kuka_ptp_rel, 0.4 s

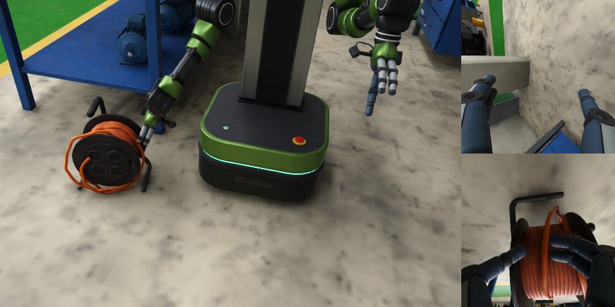R joints 29 -8 59 -41 -78 -12, 225 -428 195, 7 -38 -92, 98 19 0, 33, tips 0 -25 129, 12 24 130, -12 24 130. L joints 15 -18 140 3 -112 -14, 428 280 604, 77 0 -64, -64 0 -77, 126, tips 0 75 145, 12 -74 147, -12 -74 147. Torso joints 280. Camera 1296 75 1042, -78 -13 -61, -21 98 7

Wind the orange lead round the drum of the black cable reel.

R: PTP_REL {A1 -4.70, A2 -6.90, A3 16.37, A4 2.35, A5 -9.42, A6 -2.96}
R: GRIP(32.9)
